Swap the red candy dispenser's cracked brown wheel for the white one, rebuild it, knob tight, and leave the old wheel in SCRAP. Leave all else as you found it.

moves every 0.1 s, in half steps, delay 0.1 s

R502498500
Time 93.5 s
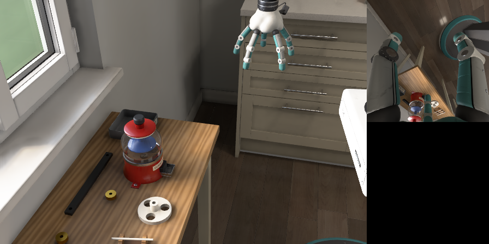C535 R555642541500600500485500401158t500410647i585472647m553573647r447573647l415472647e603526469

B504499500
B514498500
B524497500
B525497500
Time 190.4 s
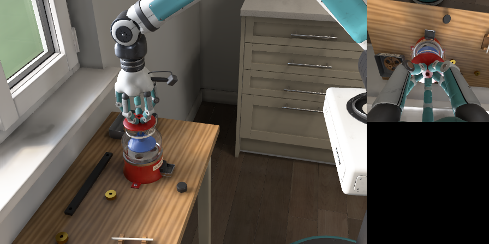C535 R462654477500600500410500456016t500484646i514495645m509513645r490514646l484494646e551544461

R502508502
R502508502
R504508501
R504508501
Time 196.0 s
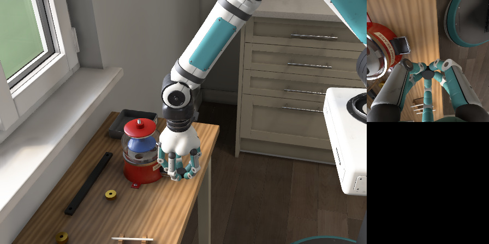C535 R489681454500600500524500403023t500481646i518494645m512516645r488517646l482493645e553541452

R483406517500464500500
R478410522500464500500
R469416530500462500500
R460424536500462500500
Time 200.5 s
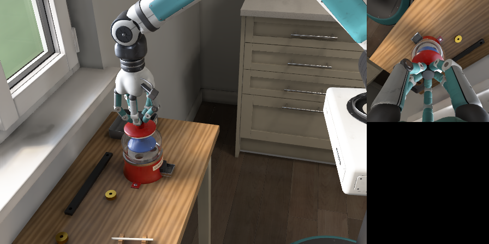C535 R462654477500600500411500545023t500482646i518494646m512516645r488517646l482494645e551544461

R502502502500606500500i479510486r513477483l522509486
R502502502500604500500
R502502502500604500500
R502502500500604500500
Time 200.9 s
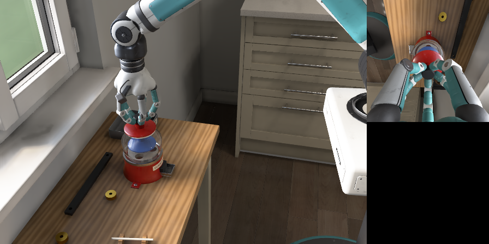C535 R461654476500600500470500596023t500481646i519494646m512516645r488517646l482494645e551544461

R502502500498604500500
R502502502498604500500
R502502502500604500500t501514492i481509489m489483489r512480486l519508488
R502502502500604500500t500506497i492504496m495493496r505491495l508503496
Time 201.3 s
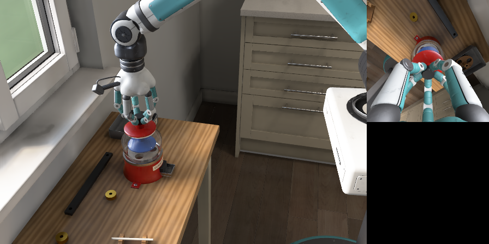C535 R461654477500600500547500588023t500481646i519494646m512516645r488517646l482494645e551544461

R502502502500604500500t500499500i499500500m500500501r500500501l500500501
R502504502500604498500i501500500m501500500r499500500l499500500
R502504502500604498500m501500500r500501500
R502504502500578500500t500500499i501500499m500501499r500500499l500500499
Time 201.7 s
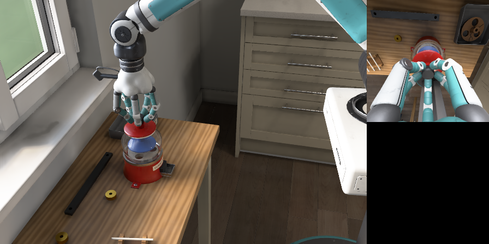C535 R461654477500600500593500538026t500480646i520493646m513517646r488518647l480493646e550544461

R504502501500534500500t500498499i502500499m501502499r499501499l498499499
R504500501500508500500t500493500i506498500m503506500r496504500l494498500
Rt500489500i510497500m505508500r493507500l490496500
Rt500490501i508498501m504506501r495506501l492497501
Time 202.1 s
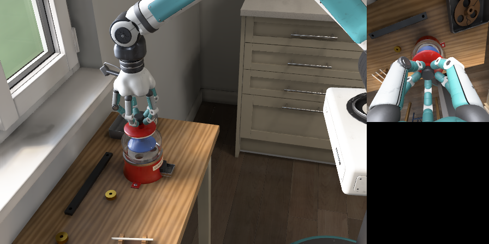C535 R461655477500600500600500504034t500476645i523492646m515520645r486521646l477492645e550544461

R502498500500472500500t500495501i505499501
R502498500500430500500t500499501i501500501l499500501
R502498502500404500500
R502496502498398500500
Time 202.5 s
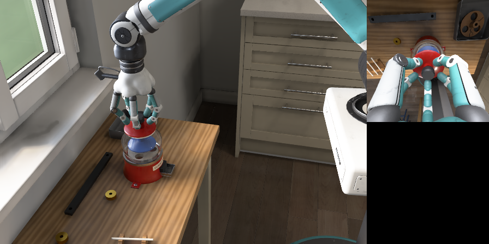C535 R461655477500600500593500538046t500468647i530491647m518525646r482525647l471490646e550544461

R502496502498396500500
R502498502500396502500
R502498502500396502500
R502498500500398500500
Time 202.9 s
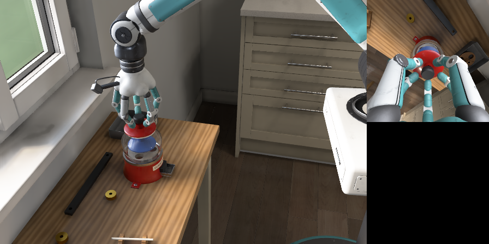C535 R461654477500600500537500593046t500469647i529491647m518525646r482525647l471491647e551544461

R502498502500398500500t500503500i497501500m499499500r501498500l502501500
R502498502500396500500t500501500i498500500m499500500r501499500l501500500
R502496502500396500500t500507497i490503496m495493497r506492496l509503496
R502496500500396500500t500502500i498500500m499498500r502498500l502501500
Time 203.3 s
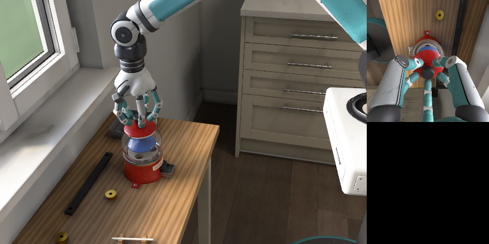C535 R461654477500600500460500592044t500471647i527491647m518525646r482524647l472491646e551544461

R502496502500396500500t500504499i495502498m498496499r503496499l505502499
R502498502500398500500t500498502i503499502m502502502r498502502l497499502
R502498502500398500500t500501500i498501500m499499500r501498500l502500500
R502498502500396500500t500499501i502499501m500501501r499501501l498499501
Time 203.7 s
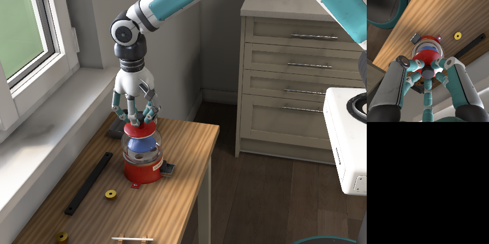C535 R461654477500600500406500535037t500473646i524492646m516522646r485521646l476492646e551544461

R502498502500396500500
R502496500500398500500
R502496500500398500500
R502498502500396500500i501500500
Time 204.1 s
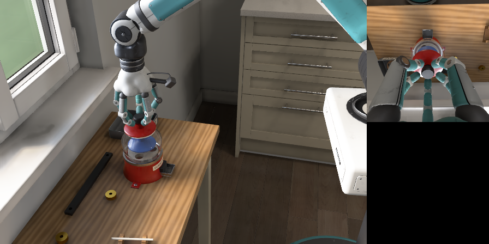C535 R461654477500600500409500458038t500473647i525492646m516522646r484521646l475492646e551544461

R502498502500396500500
R502498502500396500500
R502498502500396500500
R504498501500396500500
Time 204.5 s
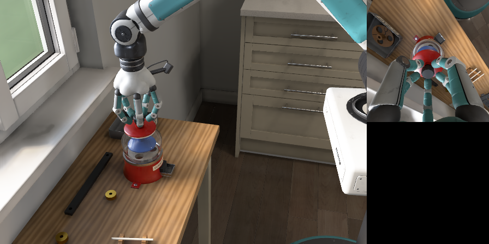C535 R461654477500600500467500406038t500473647i526492646m516522646r484521646l474492646e551544461

R502498500500398500500
R502498500500398500500
R502498502500396500500
R502498502500396500500t500503500i498501500m499498500r501498500l502501500
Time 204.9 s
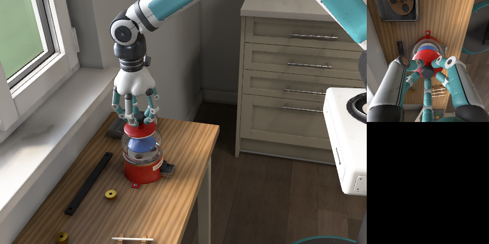C535 R461654477500600500544500410038t500473647i526492646m516522646r484521646l474492646e551544461

R502498502498396500500t500506500i496501500m498496500r503496500l504502500
R502498502498410500500m497496500
R502498502500450502500t500505500i496501500m497496500r503496500l505501500
Ri496501500m497496500r502497500l504501500
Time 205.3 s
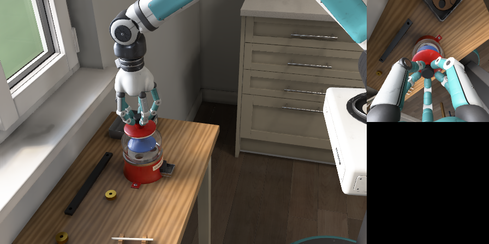C535 R461654477500600500592500460029t500478647i523493646m514519647r487518647l478493647e551544461

Rt500506497i493502496m496494496r505494496l507502496
R502498502500514500500t500511494i486505492m492489492r509488492l514505492
R502498502500552500500t500512493i486505491m491488491r509487491l514505491
R502496502500588500500i486505492r509487491l514504492
